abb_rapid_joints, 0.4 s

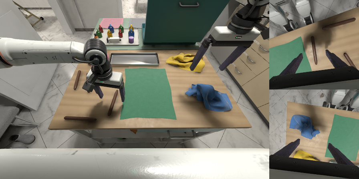R joints 98 57 -88 91 -86 99 -145, 491 -338 996, 0 0 -100, 0 100 0, 128. L joints 91 34 -100 111 -93 81 -113, 401 114 877, 0 0 -100, 17 98 0, 104. Torso joints 358. Base. Head 0 55. Camera 142 0 1316, 57 0 -82, 0 -100 0
T_ROB_R: MoveAbsJ [97.7,56.7,-87.8,90.9,-85.6,98.5,-145.4], vmax, fine, tool0;
T_ROB_R: g_MoveTo 128.0;
T_ROB_L: MoveAbsJ [90.7,34.1,-99.7,111.3,-92.6,81.3,-112.6], vmax, fine, tool0;
T_ROB_L: g_MoveTo 103.8;
Set_torso [358.2];
Set_base [0.0,0.0,0.0];
Set_head [-0.1,55.1];

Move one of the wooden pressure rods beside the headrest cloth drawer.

T_ROB_R: MoveAbsJ [97.8,56.7,-87.8,90.8,-85.6,98.6,-145.4], vmax, fine, tool0;
T_ROB_L: MoveAbsJ [88.1,33.4,-103.2,110.0,-96.3,77.2,-112.6], vmax, fine, tool0;
T_ROB_L: g_MoveTo 96.3;
Set_base [0.2,0.0,0.0];
